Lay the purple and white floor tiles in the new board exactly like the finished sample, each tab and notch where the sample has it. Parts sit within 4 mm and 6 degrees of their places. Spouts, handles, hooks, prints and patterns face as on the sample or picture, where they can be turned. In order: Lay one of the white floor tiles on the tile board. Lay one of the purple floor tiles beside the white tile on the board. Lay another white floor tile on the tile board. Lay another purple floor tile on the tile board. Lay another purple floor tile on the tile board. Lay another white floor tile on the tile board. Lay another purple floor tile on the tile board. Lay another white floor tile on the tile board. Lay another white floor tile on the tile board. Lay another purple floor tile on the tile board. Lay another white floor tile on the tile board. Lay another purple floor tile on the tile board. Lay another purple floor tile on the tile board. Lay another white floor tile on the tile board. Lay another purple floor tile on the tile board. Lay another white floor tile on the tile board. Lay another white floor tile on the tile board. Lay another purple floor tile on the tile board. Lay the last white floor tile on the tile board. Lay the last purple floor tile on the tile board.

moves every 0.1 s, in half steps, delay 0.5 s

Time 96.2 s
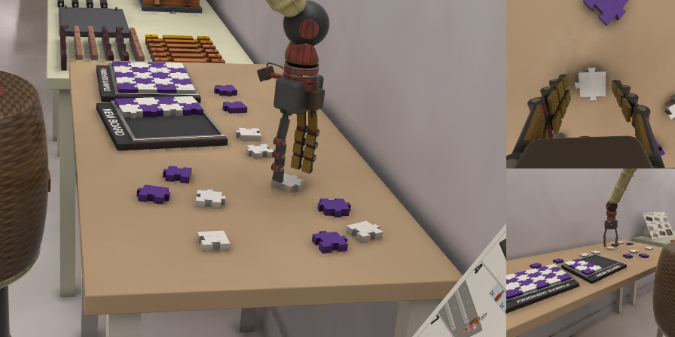C522 R528647625500600500439500421067e451505621

R498502500
hold
hold
hold
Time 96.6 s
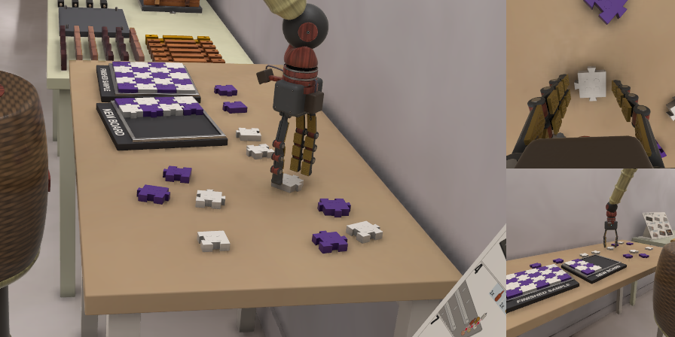C522 R527649626500600500439500421067e452506621

R498496500500500500480
hold
hold
hold
hold
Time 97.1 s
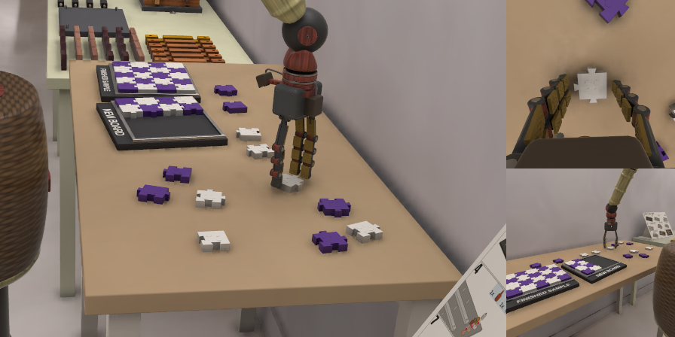C522 R527650626500600500439500421067e452506621

hold
R498496500
hold
R498492500
R498478500500500500495
R496460502500496500500
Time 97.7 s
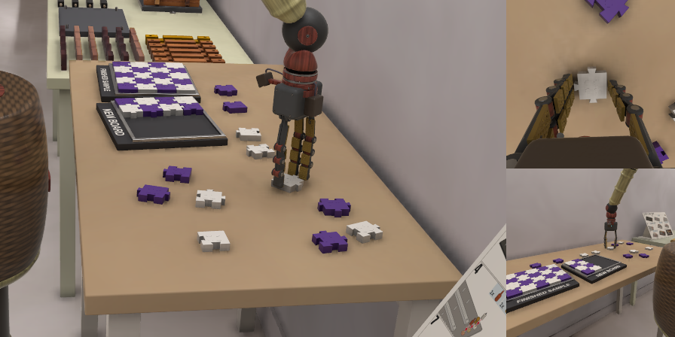C522 R527650625500600500439500421052e452506621

R488448514500486500500
R476446530500470500500
R461454553500448500500
R449464573500428502500
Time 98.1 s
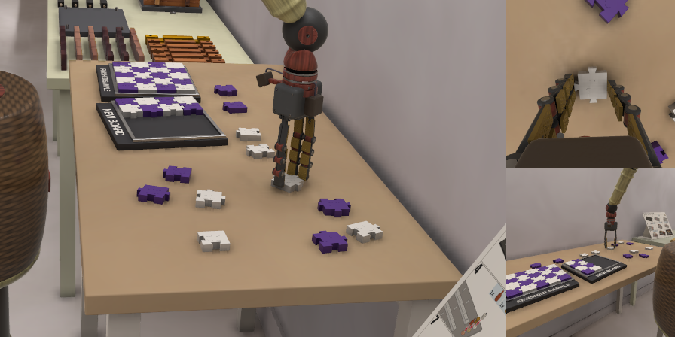C522 R527649625500600500439500421051e452506621

R441482585500416502500
R439490589500414502500
R437498587500412500500
R439496587500412500500
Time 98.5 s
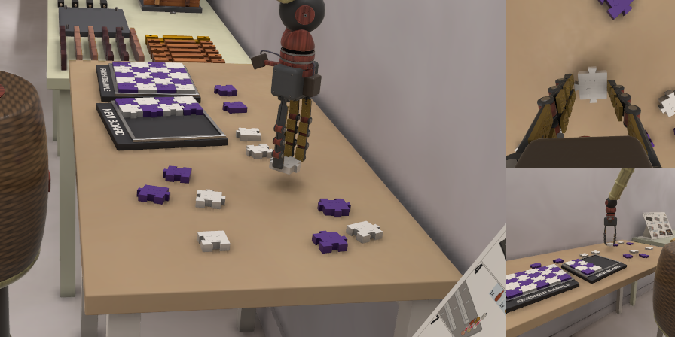C522 R525640629501600500451501413051e447501622

R437498587502412502500
R439496587502412502500
R439498585502412502500
R439496585502412500500
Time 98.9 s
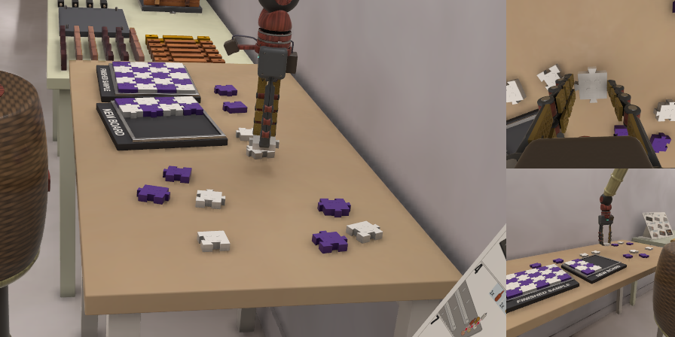C522 R512637648500600499513499401051e438494632

R439498585502412500500
R439502585502412500500
R439508585500412502500
R441510583500414502500
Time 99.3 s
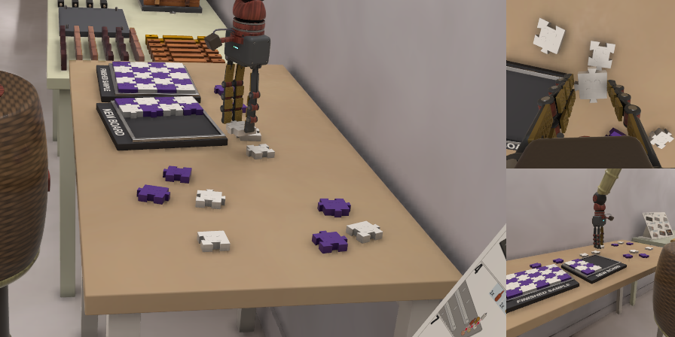C522 R501637664500600499562499422051e433492638

R447512575502420502500
R453512565502432502500
R465508544502452500500
R480504526502472500500
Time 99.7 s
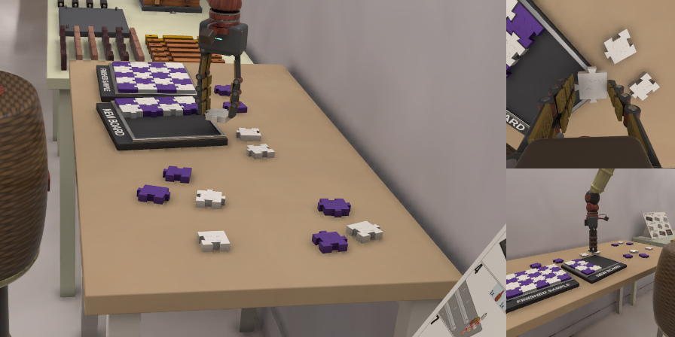C522 R487638684501600499598499479051e426491649

R492500510502488500500
hold
hold
R498496496502500500500
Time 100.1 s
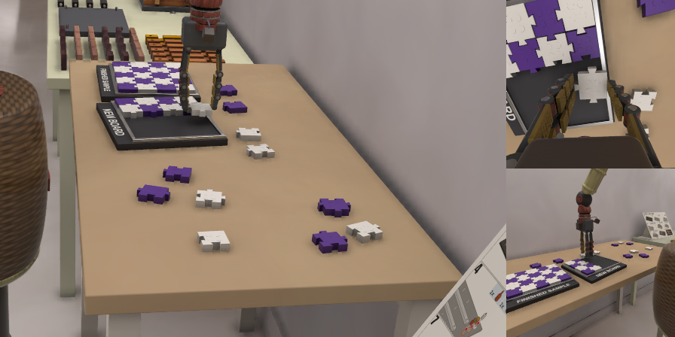C522 R479641697500600499597500523051e423492655

hold
hold
hold
hold
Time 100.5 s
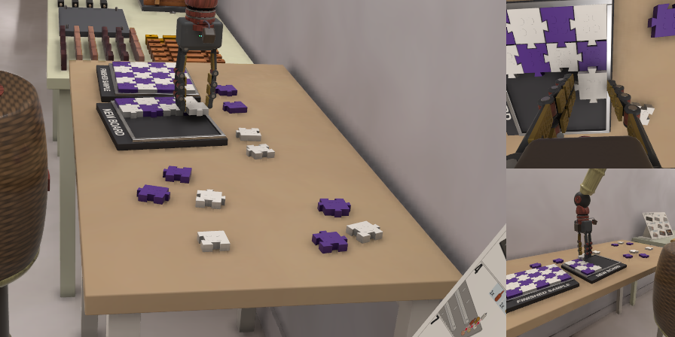C522 R477642699500600500595500532051e423493657

R500496498
R500496496
hold
hold
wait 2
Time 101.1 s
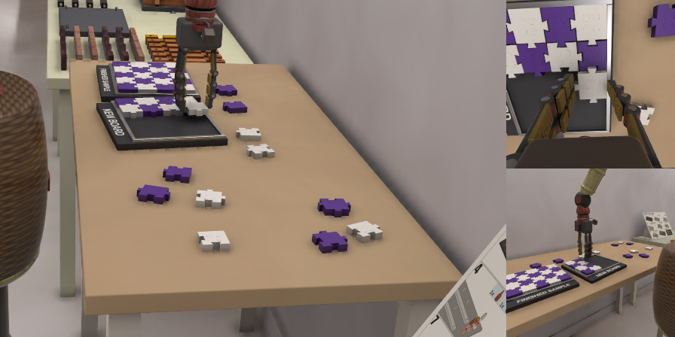C522 R477641699500600500595500532051e422492657

R500498498
R502500498
R502504498
R500506498500502500500
R498508498
R498506498
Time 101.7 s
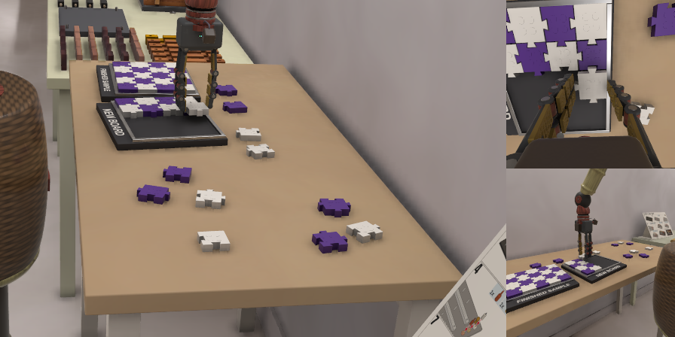C522 R477642699500600500595500532051e423492657

hold
hold
hold
R498498498500500500523
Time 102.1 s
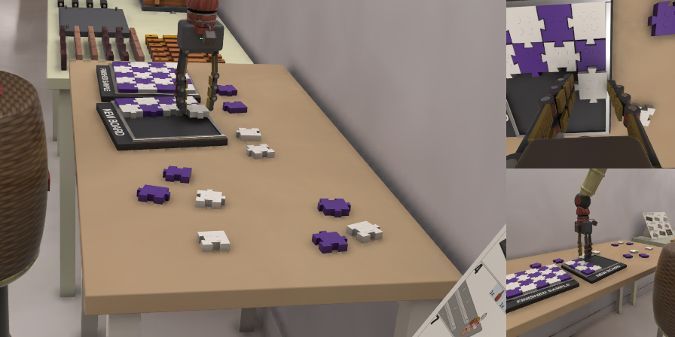C522 R478643699500600500595500531051e423493657

R498498498
hold
hold
hold
R498496496
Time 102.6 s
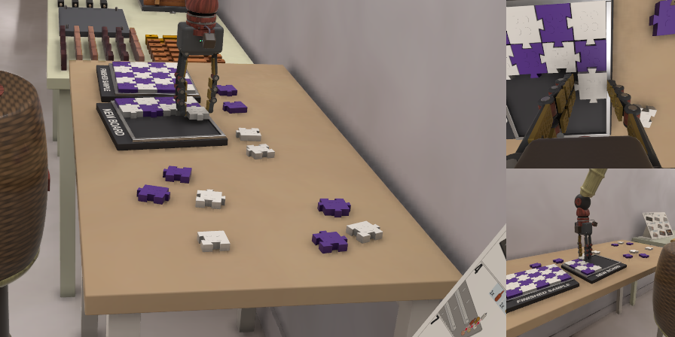C522 R478644699500600500595500531051e424494658

hold
hold
hold
hold
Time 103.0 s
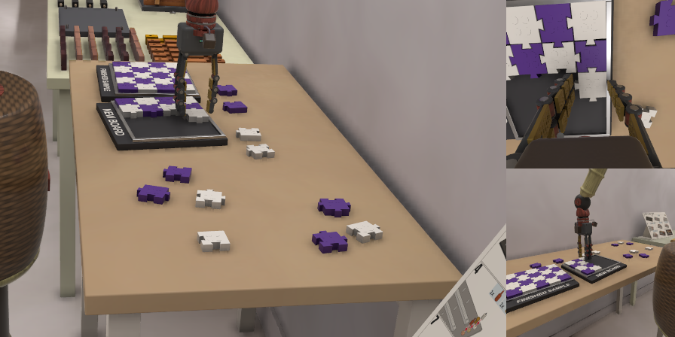C522 R477644699500600500595500531061e424494658

R498492498
R500482496
R510474482
R527470456500502500500
R549472429
R567476405500504500500
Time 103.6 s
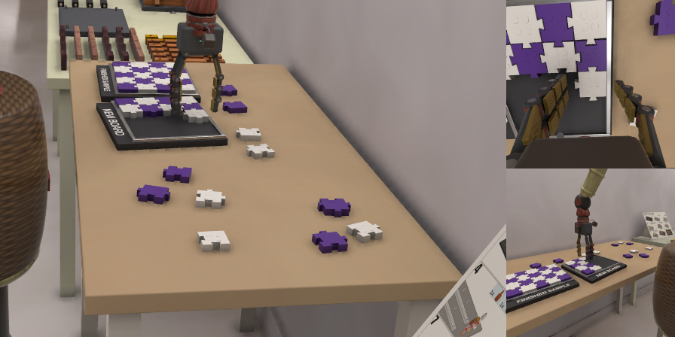C522 R477644699500600500595500531074e424494658

R577484391500506500500
R580492383500506500500
R580498383498506498500
R580498383498506498500
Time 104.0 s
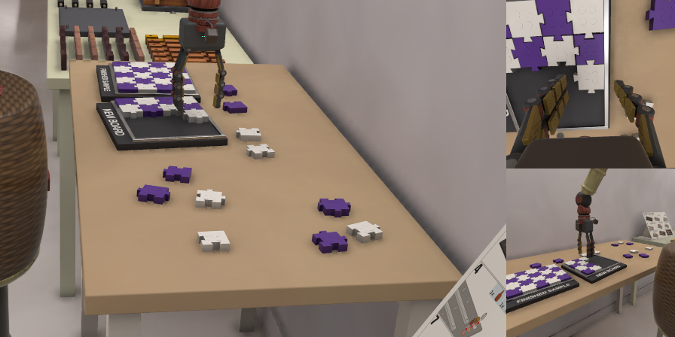C522 R481640694500600500595500530074e424491653

R580498385498506498500
R580496385498506500500
R580498385498506500500
R582498383498506498500
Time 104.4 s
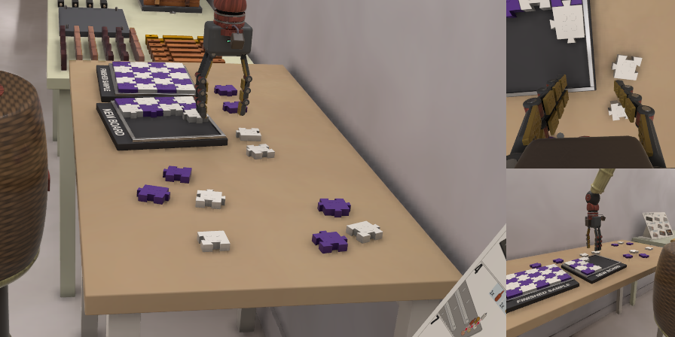C522 R494637675499600501596500528074e430491644

R582502383498506498500
R580506383498506498500
R580516385498506498500
R580522387498506498500
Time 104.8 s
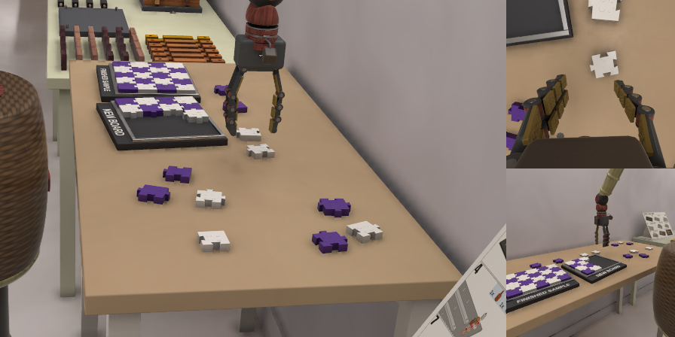C522 R510637653499600501597500524074e438494634

R573530393
R567530403500504498500
R551528425500504498500
R535518452498504498500
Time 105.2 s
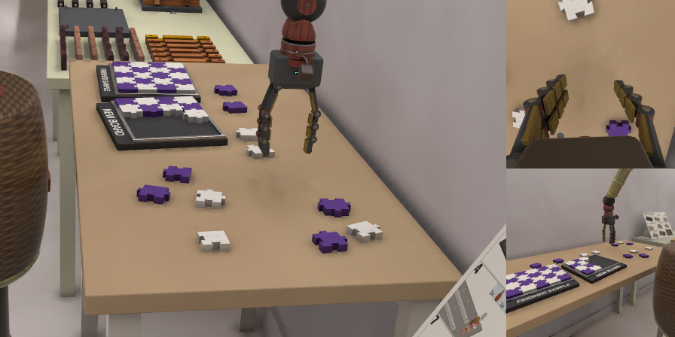C522 R529638627499600501598501519074e450503620

R516510478
R504502494
hold
hold
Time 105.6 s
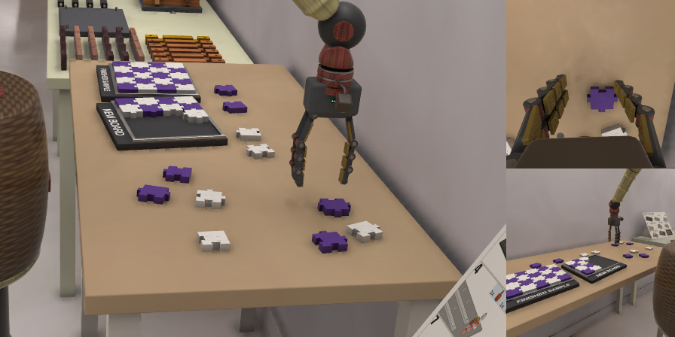C522 R544645606499600501599501516074e459514610

hold
hold
hold
R498496504
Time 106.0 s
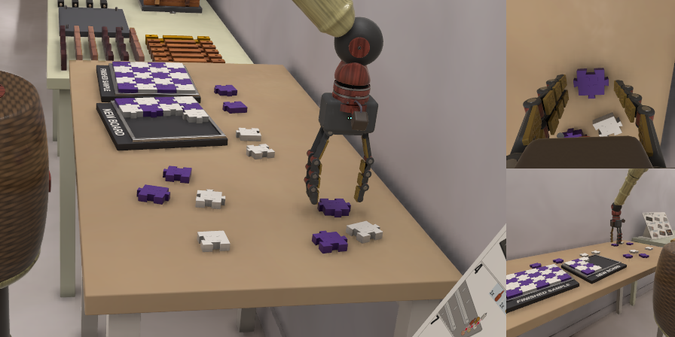C522 R547647601499600500599501515074e461517608

R496496506
hold
hold
hold
R498502500
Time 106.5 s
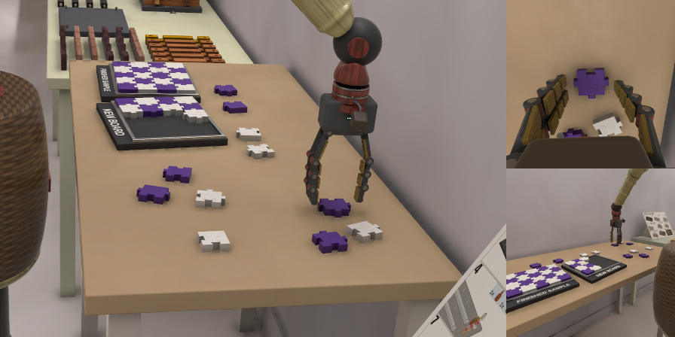C522 R547647601500600500599500515074e461517608

R500510500
R500512502
R500508502
hold
hold
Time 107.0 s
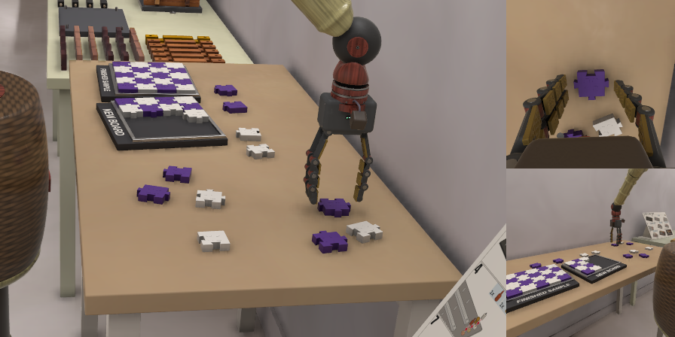C522 R547647602500600500599500515074e461516609

hold
hold
R496498500500500500480
hold
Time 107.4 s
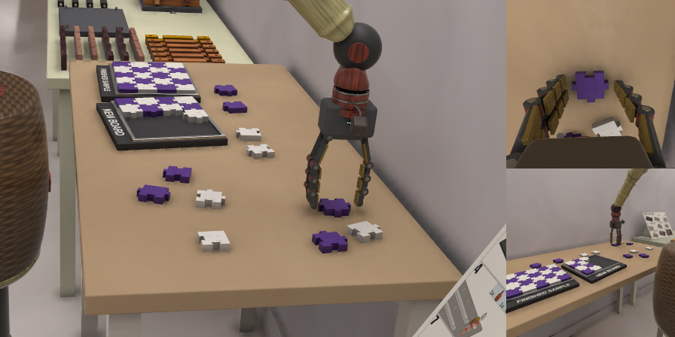C522 R548650602500600500599500515074e462518609

hold
R498496502
hold
hold
hold
